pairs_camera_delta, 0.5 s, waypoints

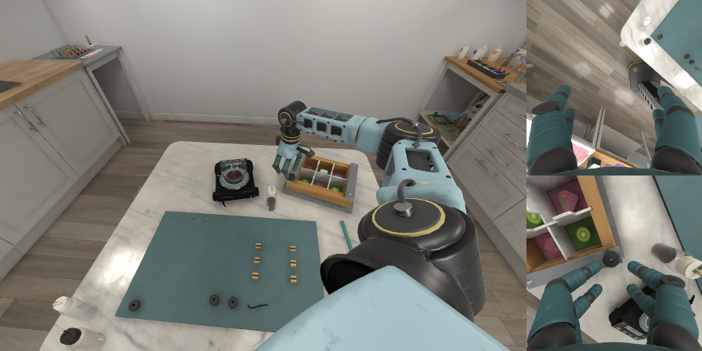R 88 -24 776, 0 70 72, -63 56 -54, 34, tips 19 -25 131, 19 26 131, -19 26 131, -19 -26 131. L -480 203 50, 0 70 71, 85 -38 37, 112, tips 19 66 131, 19 -66 131, -19 -66 131, -19 66 131. Base. Head -43 46. Camera 653, 0 -70 -71

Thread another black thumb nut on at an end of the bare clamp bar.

R: position x=-80 y=+29 z=-85 rotation rx=-0.1 ry=-30.1 rz=-30.8 grip=+1 thumb thumb_x=+0 thumb_y=+0 thumb_z=+0 index index_x=+0 index_y=+0 index_z=+0 middle middle_x=+0 middle_y=-1 middle_z=+0 ring ring_x=+0 ring_y=+1 ring_z=+0 | L: position x=+0 y=+1 z=+0 rotation rx=+0.0 ry=-0.7 rz=-0.6 | base forward=+0 left=+0 turn_left=+0.0
